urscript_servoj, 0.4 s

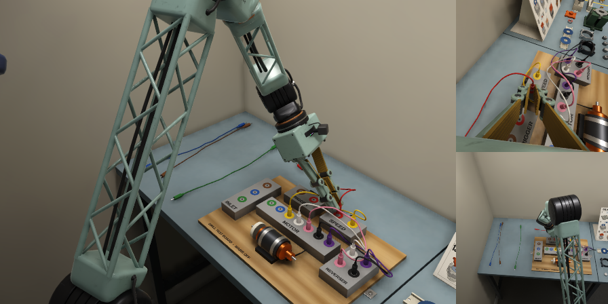R joints 72 31 117 -49 46 133, 55 -680 86, -53 -15 -84, -25 97 -1, 11. Torso joints 28. Camera -551 133 897, 67 -51 -55, -62 -78 -4
servoj([1.2584, 0.5377, 2.0349, -0.8636, 0.8076, 2.3161])
rq_move(239)
set_torso([0.028])

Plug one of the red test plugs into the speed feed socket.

servoj([1.2593, 0.5571, 2.0417, -0.8817, 0.7892, 2.3422])
rq_move(255)
